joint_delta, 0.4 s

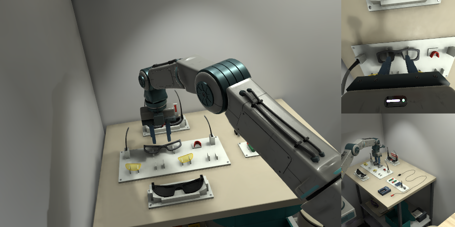R joints -27 60 -4 49 4 71 23, 685 295 60, 0 0 -100, 0 -100 0, 40. Torso joints 511. Camera -210 304 621, 88 -5 -46, -11 -99 -11

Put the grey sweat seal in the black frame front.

R501510501503500486499500
